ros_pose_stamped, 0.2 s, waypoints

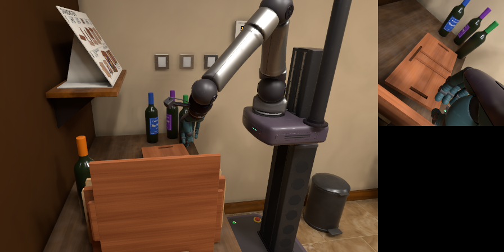R 448 155 252, 4 5 -100, 9 -99 -5, 14, tips 16 34 122, 21 62 124, 4 65 124, -12 69 122, -28 71 109. Base. Camera 584 945 631, -17 -92 -37, -99 17 2
pose: {position: {x: 0.4482, y: 0.1546, z: 0.2517}, orientation: {x: -0.998, y: -0.047, z: -0.021, w: 0.025}}
gripper: {position: 0.0142}
thumb: {thumb_x: 0.0161, thumb_y: 0.0345, thumb_z: 0.1217}
index: {index_x: 0.0206, index_y: 0.0619, index_z: 0.1236}
middle: {middle_x: 0.0042, middle_y: 0.0655, middle_z: 0.1240}
ring: {ring_x: -0.0122, ring_y: 0.0694, ring_z: 0.1216}
little: {little_x: -0.0275, little_y: 0.0710, little_z: 0.1092}
base: {forward: 0.0000, left: 0.0000, turn_left: 0.000}

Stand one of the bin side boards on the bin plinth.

pose: {position: {x: 0.4477, y: 0.1750, z: 0.2457}, orientation: {x: -0.998, y: -0.045, z: -0.034, w: -0.003}}
gripper: {position: 0.0282}
thumb: {thumb_x: 0.0149, thumb_y: 0.0250, thumb_z: 0.1246}
index: {index_x: 0.0206, index_y: 0.0681, index_z: 0.1256}
middle: {middle_x: 0.0042, middle_y: 0.0686, middle_z: 0.1255}
little: {little_x: -0.0274, little_y: 0.0709, little_z: 0.1092}
base: {forward: -0.0006, left: -0.0004, turn_left: 0.000}
